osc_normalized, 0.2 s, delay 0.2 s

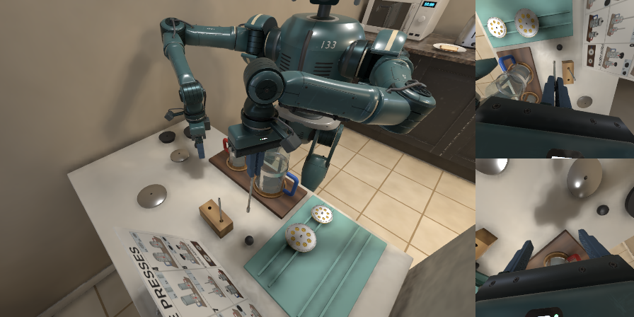R 431 -229 910, 0 0 -100, -68 -73 0, 90. L 555 65 1063, 4 -1 -100, 83 -55 4, 5. Base. Camera 862 226 1424, -61 -40 -68, -55 83 0

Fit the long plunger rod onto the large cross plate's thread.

[0.000, 0.000, 0.000, 0.000, 0.000, 0.000, -0.63, -0.091, 0.289, -0.049, 0.024, 0.011, 0.559, 0.99, 0.000, 0.000, 0.000]
